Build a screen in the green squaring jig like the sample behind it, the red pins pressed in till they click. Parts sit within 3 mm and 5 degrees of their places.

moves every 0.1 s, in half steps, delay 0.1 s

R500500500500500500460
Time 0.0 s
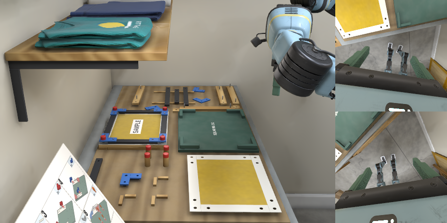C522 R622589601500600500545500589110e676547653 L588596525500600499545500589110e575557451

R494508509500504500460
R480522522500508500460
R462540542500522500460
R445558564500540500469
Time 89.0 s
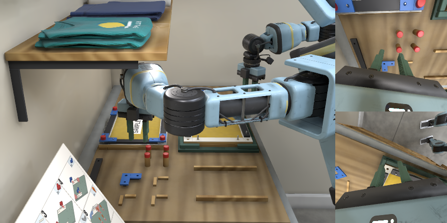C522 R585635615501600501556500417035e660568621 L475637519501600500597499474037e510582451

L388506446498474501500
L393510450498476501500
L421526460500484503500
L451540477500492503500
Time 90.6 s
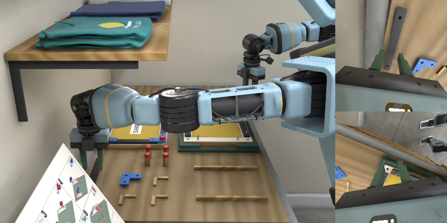C522 R585635615501600501556500417035e660568621 L443655502500600500600500498037e507587462

L498526501
L498512501
hold
hold
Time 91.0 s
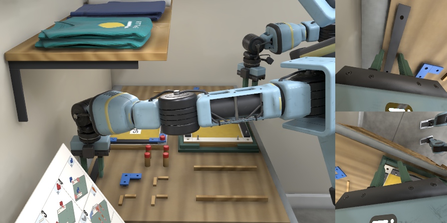C522 R585635615501600501556500417035e660568621 L443659503500600500600500498037e507589463

L499500498500500500463
hold
hold
hold
L500496500
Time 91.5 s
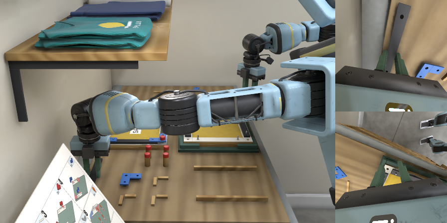C522 R585635615501600501555500417035e660568621 L443659502500600500600500498021e507589463

L500480500
L503456500500502500500
L512426505500510500500
L526408512500520500500e504464470
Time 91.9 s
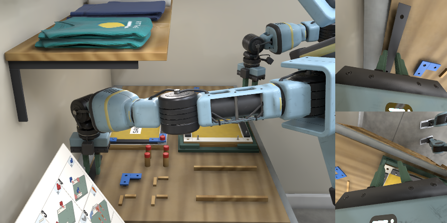C522 R585635615501600501555500417035e660568621 L443654502500600500600500497021e507587461

L555430527500534500500
L585464540500544497500
L602486547500548497500
L611496552500552500500
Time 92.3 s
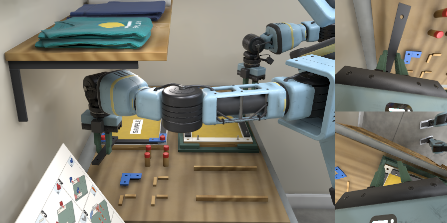C522 R585635615501600501555500417035e660568621 L457639509500600500595500470021e510582451

L618500554500554500500
L619502555500554497500
L618502557500556497500
L618502554500556497500e495494512
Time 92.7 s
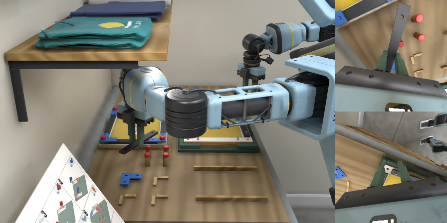C522 R585635615501600501555500417035e660568621 L483639520500600500576500435021e510582449

L618502554500554497500
L618500554502554499500
L618502554500554500500
L617502552499554498500
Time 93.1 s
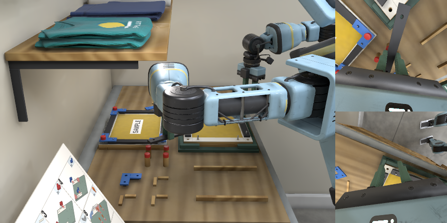C522 R585635615501600501556500417035e660568621 L505639530500600500547500412021e509582453

L617502552499554498500e486496570
L615500551502554499500e490492577
L599508544502542499500
L577518534500524500500
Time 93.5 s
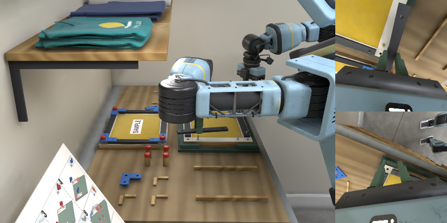C522 R585635615501600501555500417035e660568621 L533639542500600500504500400021e506581472

L547522520500510500500
L521520509
L504514502
hold
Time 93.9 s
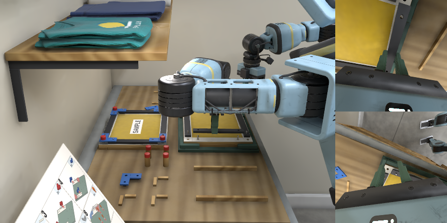C522 R585635615501600501556500417035e660568621 L542643546500600500497500400021e506583478

hold
hold
L499502498499502498500
L497506497
L499510498500500497500
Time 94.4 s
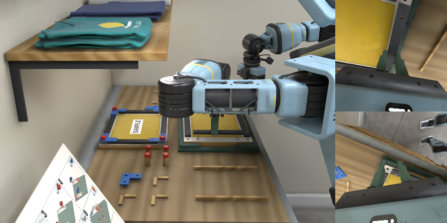C522 R585635615501600501556500417035e660568621 L542644546501600500496500400021e506584477

L500512500
L500512500
L500512500
L500510500
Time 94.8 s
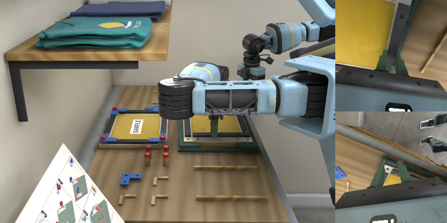C522 R585635615501600501555500417035e660568621 L542647546502600500496500400021e506585477

L500510500
L500512500
L500510500
hold
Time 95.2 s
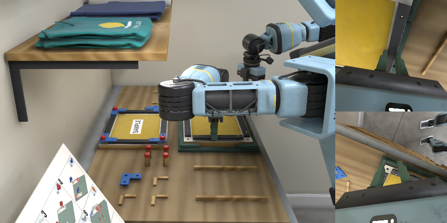C522 R585635615501600501555500417035e660568621 L542649546502600500496500400021e506586477

hold
L500500500500500500520
hold
hold
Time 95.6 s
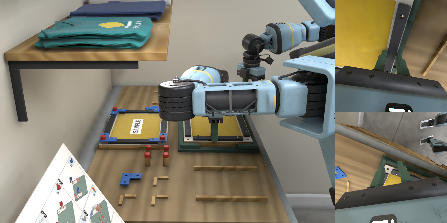C522 R585635615501600501555500417035e660568621 L542649546502600500496500400033e506586477

hold
hold
L499484498
L496464498
L476450484
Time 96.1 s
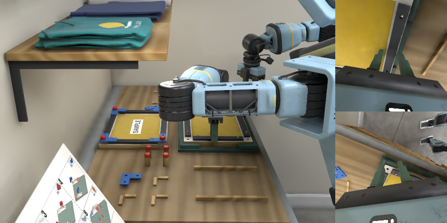C522 R585635615501600501555500417035e660568621 L541647545502600500496500400041e506584476

L449446465499500498500e500474439
L424460446e506480418
L410484435e512494410
L401498432
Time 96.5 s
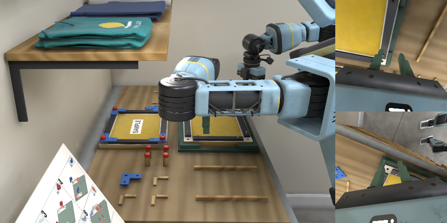C522 R585635615501600501556500417035e660568621 L529638537502600500496500400041e507581460

L400502430
L400500430500502503500
L401500432
L401500432
